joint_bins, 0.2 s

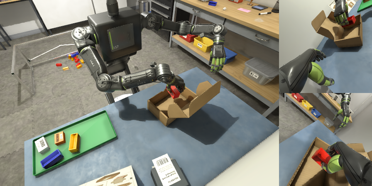R joints 65 0 -57 72 75 -80 -33, 476 129 133, -1 0 -100, -5 100 0, 12, tips 16 34 123, 21 63 124, 4 59 124, -12 60 122, -28 66 109. L joints 8 67 11 90 98 -74 -44, 453 455 153, 13 -11 -99, -76 63 -17, 80, tips 15 1 124, 21 -94 126, 4 -95 125, -13 -95 121, -28 -96 106. Torso joints 403. Base. Camera 901 -298 760, -60 30 -74, 49 87 -4

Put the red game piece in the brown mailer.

140 109 99 90 154 150 100 0 128 128 128 128 128 128 128 128 128 128 128 128 128 128 128 128 128 128 128 128 128 128 212 128 128 128 128 128 128 128 128 128 128 128 128 128 128 128 128 128 128 128
